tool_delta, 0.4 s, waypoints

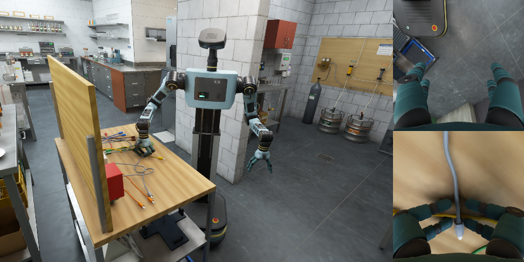R -297 695 1184, -1 100 -5, -95 0 30, 19, tips 19 -18 109, 19 18 109, -19 17 108, -19 -18 109. L 429 705 1123, 0 100 0, 100 0 -6, 112, tips 19 66 131, 19 -66 131, -19 -66 131, -19 66 131. Base. Camera 1540, 2 39 92, 100 -5 0

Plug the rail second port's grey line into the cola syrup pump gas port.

R490501500500500498505t500497500i500503500m500507502r500498500 L500500500t500500500r500500500
